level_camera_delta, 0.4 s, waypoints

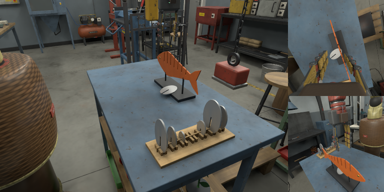R 109 192 898, 0 100 1, 99 0 12, 55. Base. Camera 459, -2 50 87, 100 3 0

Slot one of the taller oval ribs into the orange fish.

R476534350500547500532
